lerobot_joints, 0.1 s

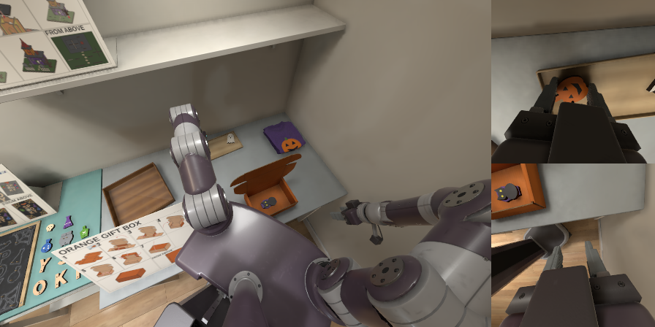R joints 21 4 58 103 52 23 -124, 345 -221 161, 12 28 -95, 81 -58 -6, 45. L joints 49 69 18 57 3 29 -13, 406 580 29, 9 7 -99, 61 -79 0, 57. Torso joints 798. Base. Camera 2 36 858, 44 25 -86, 49 -87 0
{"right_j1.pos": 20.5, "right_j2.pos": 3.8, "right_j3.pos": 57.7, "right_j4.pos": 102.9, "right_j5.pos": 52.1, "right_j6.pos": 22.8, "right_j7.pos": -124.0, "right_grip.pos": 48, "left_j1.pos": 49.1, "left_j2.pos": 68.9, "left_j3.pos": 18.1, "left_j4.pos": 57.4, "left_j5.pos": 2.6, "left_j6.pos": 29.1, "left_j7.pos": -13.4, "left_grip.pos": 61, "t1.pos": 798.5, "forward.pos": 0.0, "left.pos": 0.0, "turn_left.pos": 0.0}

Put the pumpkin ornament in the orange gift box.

{"right_j1.pos": 20.7, "right_j2.pos": 3.8, "right_j3.pos": 57.7, "right_j4.pos": 102.9, "right_j5.pos": 52.1, "right_j6.pos": 22.8, "right_j7.pos": -124.1, "right_grip.pos": 48, "left_j1.pos": 48.2, "left_j2.pos": 57.1, "left_j3.pos": 21.3, "left_j4.pos": 67.1, "left_j5.pos": 2.3, "left_j6.pos": 28.0, "left_j7.pos": -11.8, "left_grip.pos": 38, "t1.pos": 798.6, "forward.pos": 0.1, "left.pos": 0.1, "turn_left.pos": 0.0}
